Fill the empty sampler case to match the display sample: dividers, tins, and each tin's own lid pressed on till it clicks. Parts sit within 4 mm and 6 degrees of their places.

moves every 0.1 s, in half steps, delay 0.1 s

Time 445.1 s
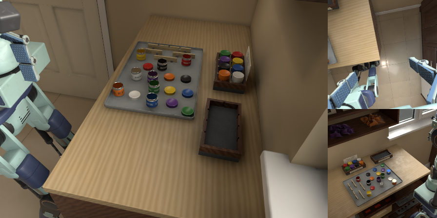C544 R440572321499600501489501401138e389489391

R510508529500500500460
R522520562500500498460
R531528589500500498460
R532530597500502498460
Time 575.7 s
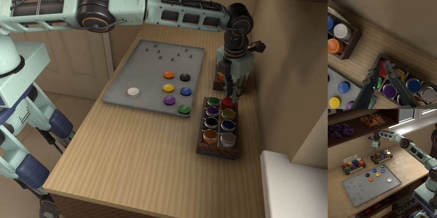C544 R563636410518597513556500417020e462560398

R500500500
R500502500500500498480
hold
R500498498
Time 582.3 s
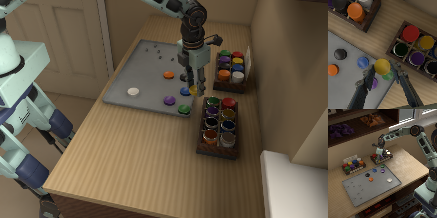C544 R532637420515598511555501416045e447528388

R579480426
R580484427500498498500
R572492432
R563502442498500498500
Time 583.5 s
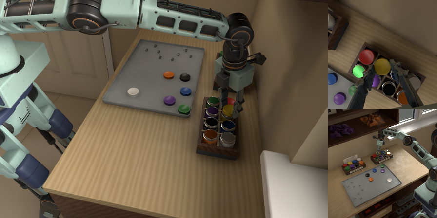C544 R558637395516598510555500417045e460558389

R500512500
R500510500
R500506500
hold
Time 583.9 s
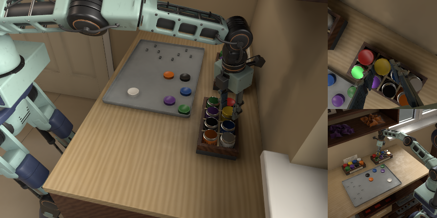C544 R558639395516598510555500417045e460558389

hold
hold
R500500500500500500510
R500500500500500500507
hold
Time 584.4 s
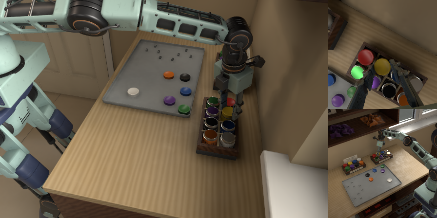C544 R558639395516598510555500417047e460558389

hold
R500492500
R498476500
R504472503502500498468
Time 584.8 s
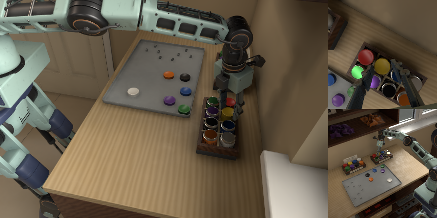C544 R558638395516598510555500417052e460558389

R515484508
R515500508502500498500
R509504507
hold
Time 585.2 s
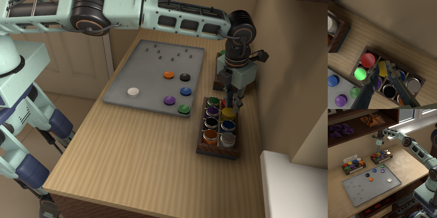C544 R560636397517598511555500417020e460559391

hold
R500502500500500500480
hold
hold
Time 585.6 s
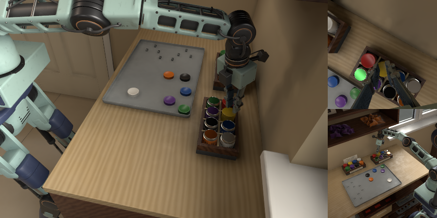C544 R561636397518598511555500417020e460559391

hold
hold
hold
R500504500
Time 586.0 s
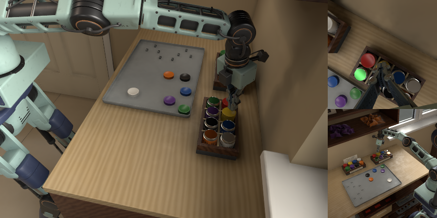C544 R561636397518598511555500417000e460559391

R500510500
R500514500
R500514500
R500510500
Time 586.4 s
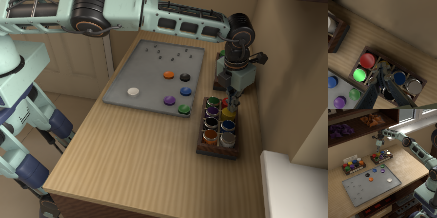C544 R560638397518598512555500417000e461560391

R500506500
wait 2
R500514500
R500520500
R500528500
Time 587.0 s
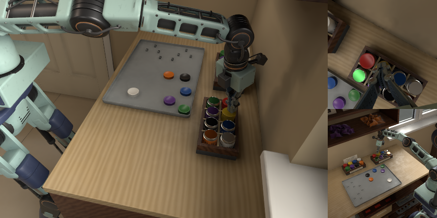C544 R560638397518598511555499417000e461560391

R500534500
R500534500
hold
hold
R500502500
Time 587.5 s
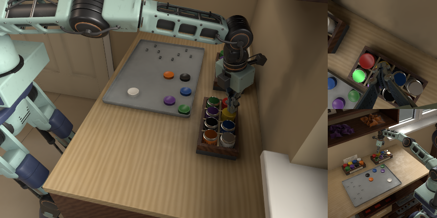C544 R561639397519598511555499417000e461561391

R497474504500500504540
R481454525500504502540e482440484
R460452549500510500540e467402476
R444482568498514500540e464400484
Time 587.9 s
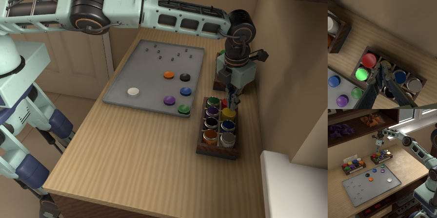C544 R560636397517598512555500416002e459555390

R437512574498518502539e468418502
R433524577500518504500
R431522579500516504500
R433522579500516502500
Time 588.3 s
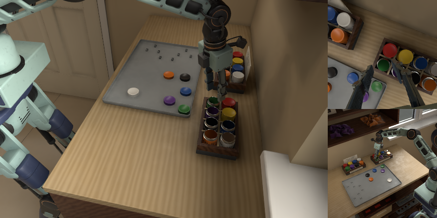C544 R548633412518598508545499411055e452537389

R434524581500518502500
R435522577500518504500
R439524576500516504500
R455532556500512502500
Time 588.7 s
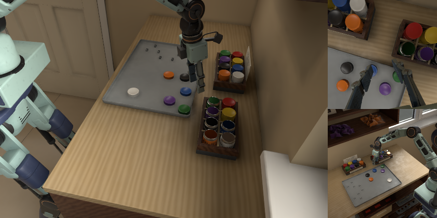C544 R532638431518598505531499405059e448526398

R474536532500506502500
R489524511
R496508502
hold
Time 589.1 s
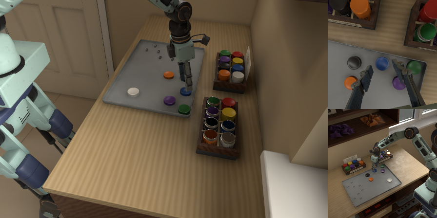C544 R525645439517598504526500403059e448525404

hold
R504532501
R504556503
R502550502
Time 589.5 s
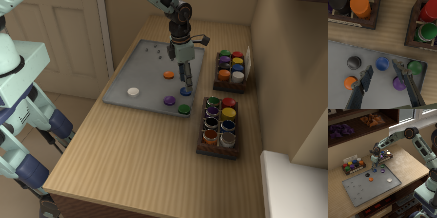C544 R525647439517598504526500403058e449527404

R502520500500500498460
R500504500500500498460
R498504500500500500460
R500504500500500500460
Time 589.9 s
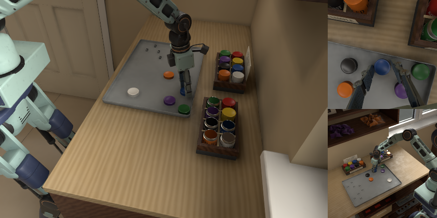C544 R525654440517598504526500403046e451530405

R500502500500500500490
R500502500500500500490
R500502500500500500490
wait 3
R500470500
R500436496
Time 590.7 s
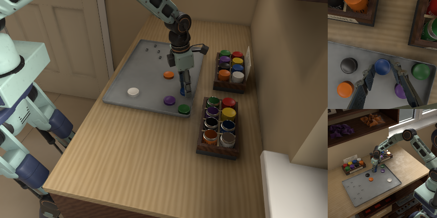C544 R525654440517598504526500403045e451530405

R505416479500496500500e476466471
R513420456500494502500
R525448426500490502500
R530480405500486502500
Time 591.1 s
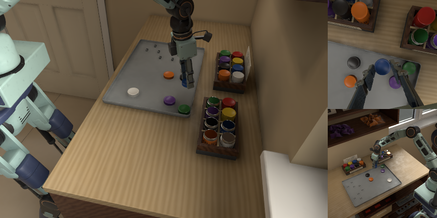C544 R527638435517598505528500404045e446523400

R533496395500484500500
R533496391500486500500
R533496393500486500500
R535496393500484498500
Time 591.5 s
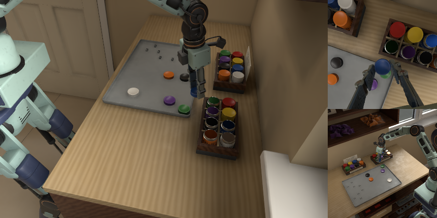C544 R533635417516598507537500407045e446527387

R544496398500484498500
R555494406498486500500
R562496430498488500500
R566498451498488498500
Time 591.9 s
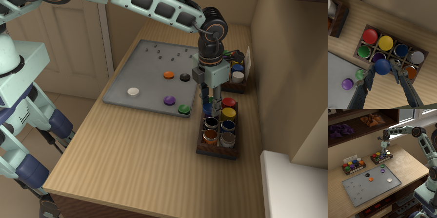C544 R543634392515598509549501413045e449538378

R560500462498490498500
R541514475498494498500
R525524487
R511516495
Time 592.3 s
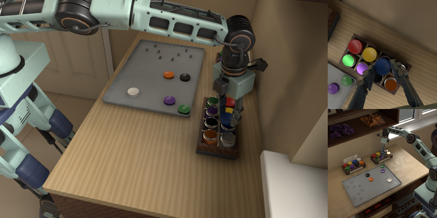C544 R554635383514598510555501416045e457556383

hold
hold
R500500500500498500500
R500504500
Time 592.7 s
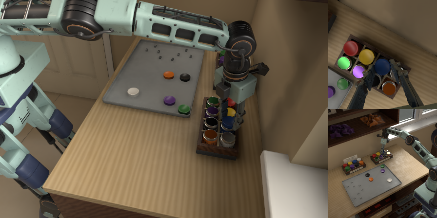C544 R556637382515598509555500416045e458559384

R500508502
R500512502
R500510500
R500506500
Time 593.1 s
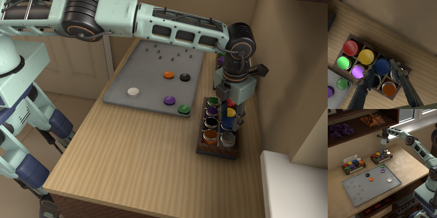C544 R556638382515598510556500417045e458560384

hold
hold
R500500500500500500510
R500500500500500500507
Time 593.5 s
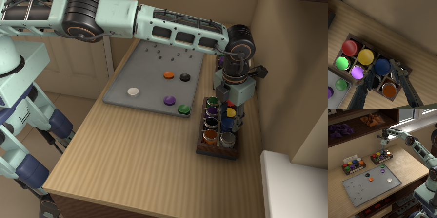C544 R556639382515598510556500417045e458560384

hold
hold
R500498500
R500484500
R502472502502500498468
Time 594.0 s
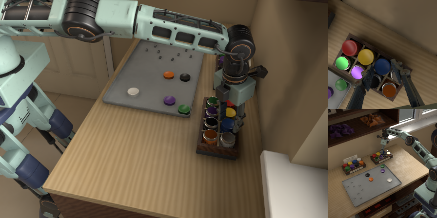C544 R556639382515598509556500417052e458560384

R509480505
R513496506502500498500
R509504507502500498500
R502500502
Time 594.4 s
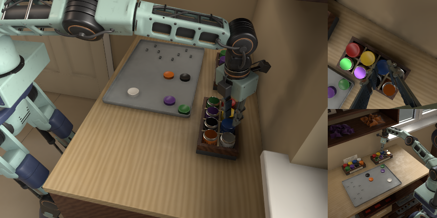C544 R557635383516598511556500417022e459560385

hold
R500500500500500500480
hold
hold
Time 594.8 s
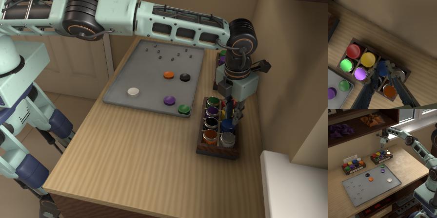C544 R558635383517598511556500417019e459559384

hold
R500502500
R500508500
R502514500
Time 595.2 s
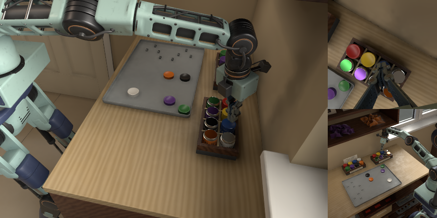C544 R558635383517598511556500417000e459559384

R502516500
R500512500
R500506500
R500506500
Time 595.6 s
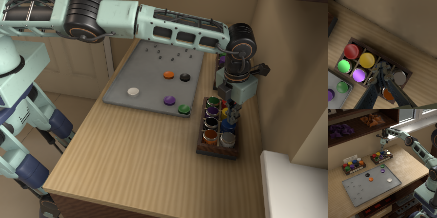C544 R558638383517598511556500417000e459561384

hold
hold
R500514500
R500520500
R500528500
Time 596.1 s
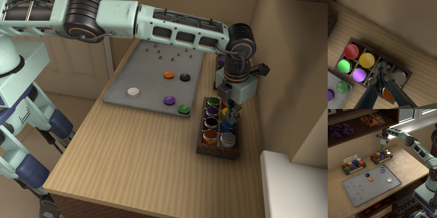C544 R558638383517598511556499417000e459561384

R500534500
R500534500
hold
hold
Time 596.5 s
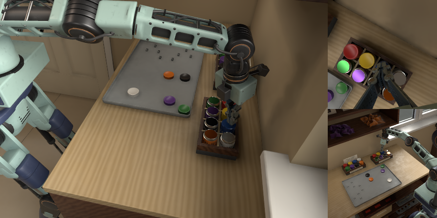C544 R558639383518598511555499417000e459561384

R500500502
R496472502500500502540
R480462515500500502540
R457468526500500500540e463416460
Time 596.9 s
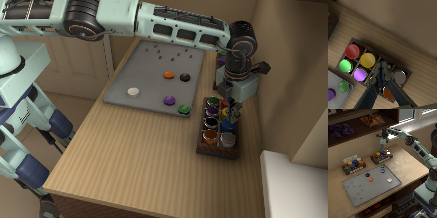C544 R558635384517598511555500417005e459559384

R446484533500500500540
R433496541500500500535
R414508553
R403514561
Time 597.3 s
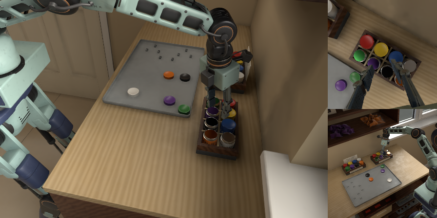C544 R544633392517598510555499417058e450540377

R403516559
R403516561
R403516561
R405516560
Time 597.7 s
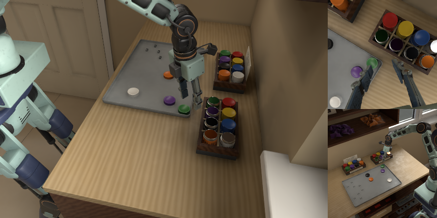C544 R523636405518598510555498417059e439523378

R405516560
R405514560e470460522
R405514560e471464526
R405514558e472464538
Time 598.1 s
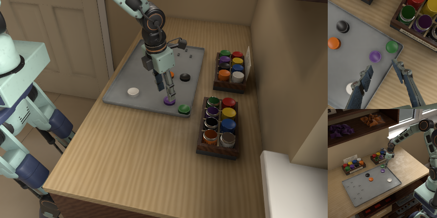C544 R503639418518598510555499417059e431512383

R405514560500498504500e473466546
R407514560
R409516560
R425516548
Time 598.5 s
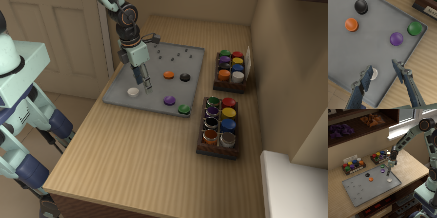C544 R482642430517598510556499417059e425504394

R448518533
R474514515
R491506505
hold
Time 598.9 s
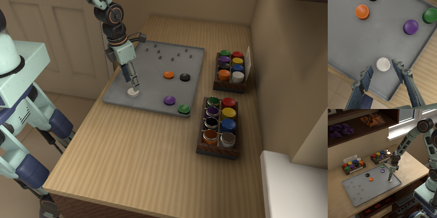C544 R472645436516598510556499417059e423501402

hold
R504530498
R503556496
R503548496
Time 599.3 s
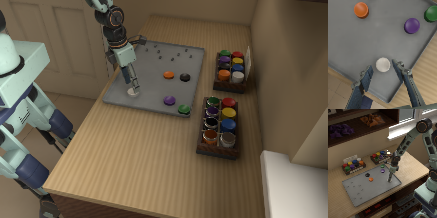C544 R473649436516598510556500417059e425502403

R502520498500502498460
R498504500500502498460
R498504500500500500460
R500502500500500500460
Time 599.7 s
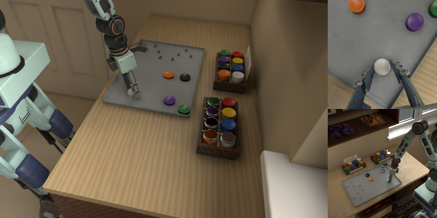C544 R473653436516598510555500417046e430505407

R502502500500500500490
R500502500500500500490
R500500500500500500490
hold
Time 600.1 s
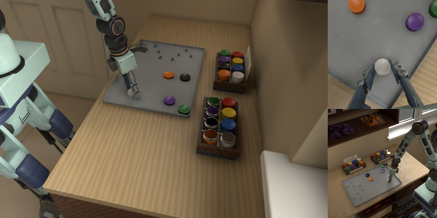C544 R473654436516598511555500417045e430506407

hold
hold
R500468500
R502434498
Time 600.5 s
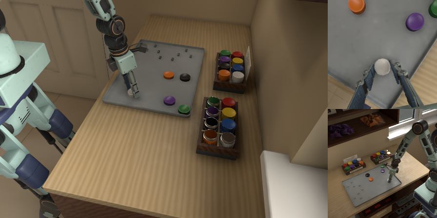C544 R473654436516598510555500417045e430506407

R514418484
R534424469
R560452450
R579480436
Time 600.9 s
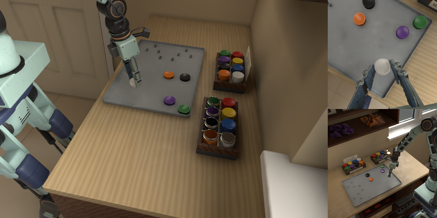C544 R476638433517598510555499417045e419500397

R588498426
R588498426
R587496425e532542448
R586498427
